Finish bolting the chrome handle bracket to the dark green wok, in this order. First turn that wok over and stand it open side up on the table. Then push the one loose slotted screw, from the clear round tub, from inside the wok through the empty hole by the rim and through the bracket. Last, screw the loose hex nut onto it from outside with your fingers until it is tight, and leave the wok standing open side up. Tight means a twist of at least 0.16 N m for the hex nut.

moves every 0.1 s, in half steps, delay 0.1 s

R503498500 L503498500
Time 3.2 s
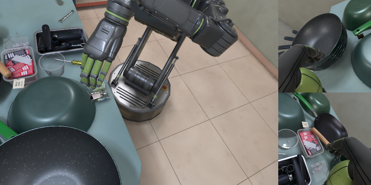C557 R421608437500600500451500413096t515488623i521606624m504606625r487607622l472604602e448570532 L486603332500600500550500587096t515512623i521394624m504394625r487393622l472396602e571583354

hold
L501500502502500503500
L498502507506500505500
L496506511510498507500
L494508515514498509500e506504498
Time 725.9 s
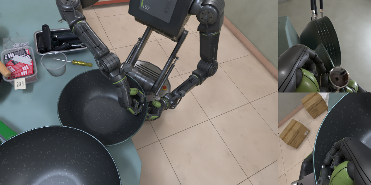C557 R531667340586551501478539410001t518536605i518559608m506543574r490540566l478539559e448622421 L529668339414450501501501600000t517465605i519444607m506456568r490459561l478460555e623678412

hold
Rt500498502
Rt500497503
hold
hold
Rt500496503i500499500
hold
hold
Rt500496503
Rt500495503
hold
Li500503499m500500499r500499499l500500499
Rt499495503
hold
Lt501497500i501504499m500499498r500499498l501500499
hold
Lt501496499i501505498m500499498r500499498l500499498
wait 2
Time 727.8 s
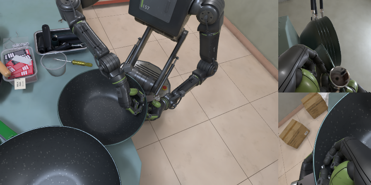C557 R531667340586551501478539410001t517535606i518559608m506543574r490540566l478539559e448622421 L529668339414450501501501600000t518465605i519444607m506455565r490458558l478459552e623678412

Lm500500498r499499499l500500499
hold
Rt500495502
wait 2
R508502504t500501501i501495500
R509504506t500502501
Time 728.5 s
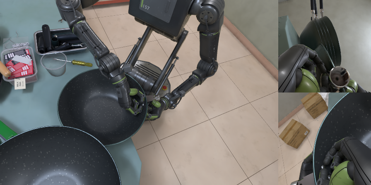C557 R531667340586551501478539410002t517534606i518559608m506543574r490540566l478539559e448622421 L529668339414450501501501600000t518465605i519444607m506455563r490457557l478459551e623678412

Rt500503501i500495500
R512504506t500499500i500499499
Rt501504498i501494497m500500499r500501499l501500499
Rt501510494i502489493m501500497r500500497l501500497
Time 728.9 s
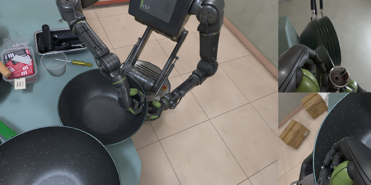C557 R531667340586551501478538410000t517535606i519557608m506543574r490540566l478539559e448622421 L529668339414450501501501600000t518465605i519444607m506455563r490457557l478459551e623678412

R509504506t502517491i503484490
Ri503483489m500500497r500500497l501500497
Rt503518490m500500497r500500497 L494492502m500500501r500501500
Rm500500497l500500498 L490490503m500501503r500501502l501501502
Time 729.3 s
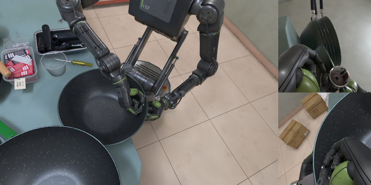C557 R531667339586551501478538410000t518535606i519557608m506543570r490540562l479539556e448622421 L529668339414450501501501600000t518465605i519444607m506455563r490457557l478459551e623678412

Rm500500497r500500497l500500498 L487488502497500500500m500501504r500501503l501501503
L487488502489496498500m500501504r500501503l501501503
Rt502517490m500500497r500501497l500501498 L488488501479492498500m500500503r500501502
L490486503473490498500t500496499l500500501
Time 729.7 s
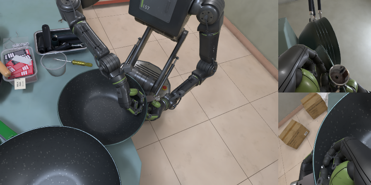C557 R531667339586551501478538410000t518535606i519557608m506543567r490540559l479540554e448622421 L529668339413451502499506600000t518465605i519444606m506456567r490458560l479460554e622678412

L490486503473488498500r500500501l500500501
Rm500501498r500501499l500501498 L490486503472488499500m500500501r500500501
L490486503474490499500
L491486504483494500500
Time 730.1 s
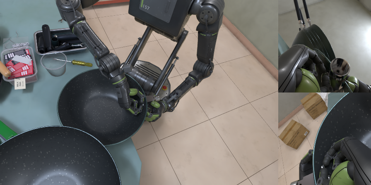C557 R531667339586551501478538410000t518535606i519557608m506544564r490541557l478541552e448622421 L529668338412452503491524597000t519465605i519444606m506456569r490459561l478460555e618680412

Rm500501499r499501499
hold
L488486504497500500500
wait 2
R513504508511506502500
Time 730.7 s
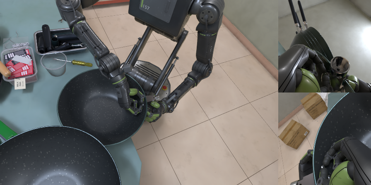C557 R531667339586551501478538410001t518535605i519557608m506545563r490542556l478541551e448622421 L529668338412453504489528595000t519465605i519444606m506456569r490459561l478460555e616680411

R513504508524512502500e515478484
R513504508528514501500 L491486504
R513504508528516501500
R513504508531516501500 Lt498495498i501506498
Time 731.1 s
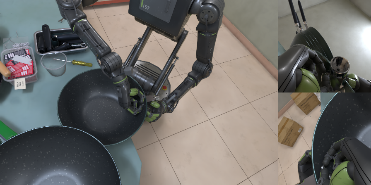C557 R531667339586552501471550418001t517535605i520557608m506545563r490542556l478541551e450619419 L529668338412453504489528595000t519465605i519444606m506456569r490459561l478460555e616680411

R513504508528514501500
R513504508518508501500
hold
hold
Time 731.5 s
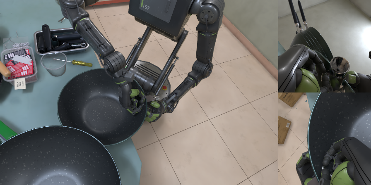C557 R531667340585552501462563432001t515535605i520557608m506545563r490542556l478541551e452616417 L529668338412453504489528595000t519465605i519444606m506456569r490459561l478460555e616680411

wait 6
Rt507518490r500501500
hold
hold
L490488503506506501500
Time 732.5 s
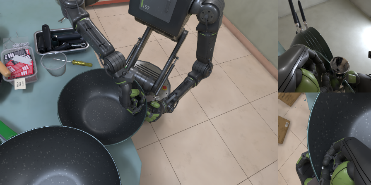C557 R531667340585552501462563433001t515535605i520557608m506545563r490543556l478541551e453616417 L529668338412453504489528595000t519465605i519444606m506456569r490459561l478460555e616680411

L491488504517510502500
L491488504521512502500
L491490504521512502500
L491490504521512502500
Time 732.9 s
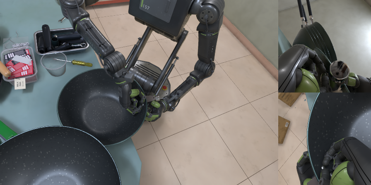C557 R531667340585552501462563433001t516535605i520557608m506545563r490543556l478541551e453616417 L529668338413452503495515599000t517465605i519444606m506456569r490459561l478460555e619679411

L491490504520512503500
L491492504512508503500
hold
hold
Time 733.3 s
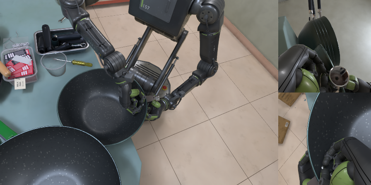C557 R531667340585552501462563433001t516535605i520557608m506545563r490543556l478541551e453616417 L529668339414450503502503600000t517465605i519444606m506456569r490459561l478460555e622678411

R509502506t506515492i502485491 L495492504t500498499i501503499
R508500507t506513494i502487493 L498494504t499500500i500501500
R506500505t506512495i502488494 L502496503t500502500i500498500
R505498504t505510495i502490495 L504498505
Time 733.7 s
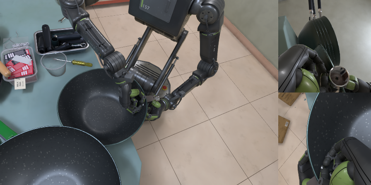C557 R531667340585552502462564433001t517535606i518556608m506545563r490543556l478541551e452616417 L529668339414450503502503600000t517465605i519444607m506456569r490459561l478460555e623677411

Ri502491495 L502498503
R502496503t503509495i502492495 Lt500499500
Lt500499500
Rt502508496
R501496502t502510495i501490494 Lt501496501i500503501m500500505r500501505l501501504
R504496502t502514492i502486491 L497496502
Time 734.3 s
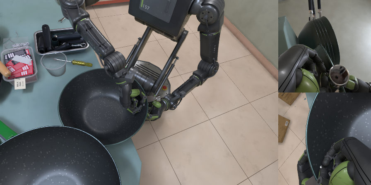C557 R532667340585552502463564433000t519535606i519556608m506545563r490543556l478541551e453616417 L530668339414450503502503600002t517466605i519442606m506456569r490459561l478460555e623677411

R504498502t503515491 L494496502i500503501m500500504
R507500502t503516491i503485491 L491494502t501498499i500502499
L490492503t501498498m500500499r500500498l500500499
R508500504 L488492504m500500497r500500497l500499498
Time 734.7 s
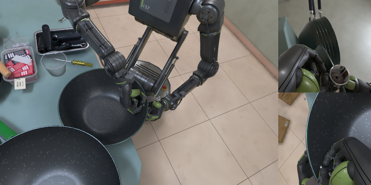C557 R532667340585552502462564433000t519535606i519556608m506545563r490543556l478541551e453616416 L530668338414450503502503600000t517464606i519443607m506456574r490460566l479461559e623677411

R511500504 L490492503
L490492503r500500498
hold
hold
L491490504l500500499
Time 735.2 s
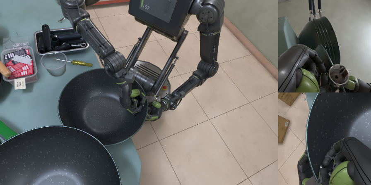C557 R532667340585552502462564433000t519535606i519556608m506545563r490543556l478541551e453616416 L529668338414450503501503600000t518465605i519443606m506456571r490460563l479460557e623677411

L490490503
L490488503
hold
L488488504l501500500
hold
Lt500498500
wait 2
R508500507t501508496i501492496 L494490505t500499500i500501500
R505498506t499500500i500499500 L499494506t501500500i500501500
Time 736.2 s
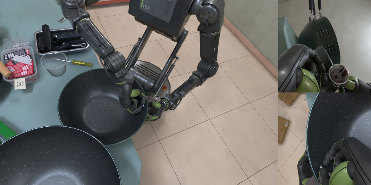C557 R531667340585552501462564433000t519535606i519556608m506545563r490543556l478541551e453616416 L529668338414450503501503600000t517465605i519443606m506456571r490460562l479460557e623677411

R504498505t500498500i500502500 L501496504t500501500i500499500
R500496503497498500500 L502498503
R497496502487492500500t500499500 L502498503t500501500
R497498502477486500500t500501500 Li500499500
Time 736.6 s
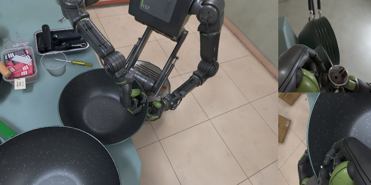C557 R532667340585552502464562431003t519534606i519558608m506545563r490543556l478541551e453616417 L530668339414449503502504600001t518466605i519443606m506456571r490460562l479460557e623677411

R497498502473484498500t500501500i500501500m500499502r500499502l500499501 L500500503t500501501i499498501m500500502r500500502l500500501
R498498501470484497500m500499506l500499503e485514514 Ll500500502
R500500503470484497500t499500500m500498507r500497504 Li499498501m500500502r500500502
R500498503473484498500m500499507r500499505l501499505 Li500498501m500500502r500500502
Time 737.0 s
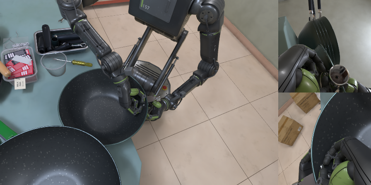C557 R531667340586552501473547416002t519535606i519559608m506544567r490542558l478540553e450619419 L530668339414450503502504600003t518467606i518441607m506457573r490460564l479460558e623677411

R501498502484492499500m500500505 Lt500500501l500501501
R498498501494498499500m500500504r500500502
R500498503r500500502l500500502
Rm500500501r500500502
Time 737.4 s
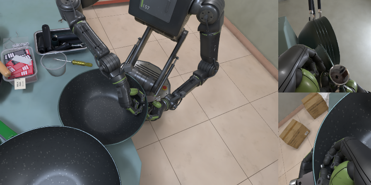C557 R531667340586551501479538410001t518535606i519559608m506543573r490540563l479539557e448622421 L530668339414450503502503600004t517467606i518439607m506457574r490460566l478461559e623677411

Rr500500502l500500502 L498498501t500495500i500504501
R500496500r500500502
R499496498 Li500505500
L498496501t500503500i500505500
R500498500 L496496501t501499498i501504498m500500499
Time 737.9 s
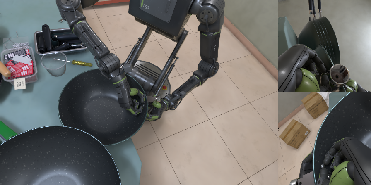C557 R532667339586551501479538410001t518535606i519559608m506543574r490540566l478539559e448622421 L530668339414450503502503600000t517463607i518442608m506457574r490460566l478461559e623677411

Lm500500498r500500499l501500499
R502498503i499500500 L497496502t501495497i501503498m500500498r500500498
L497494502t500495498m500500498l500499498
R502500503
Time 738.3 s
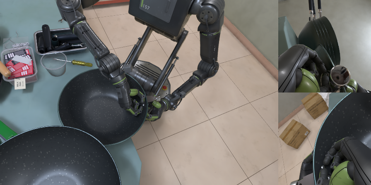C557 R532667339586551501479538410001t518535606i519559608m506543574r490540566l478539559e449622421 L530668338414450503502503600000t518465606i519444608m506457573r490460565l479461559e623677410

hold
R504500505i500501500 L496494501
hold
hold
Rt499499501
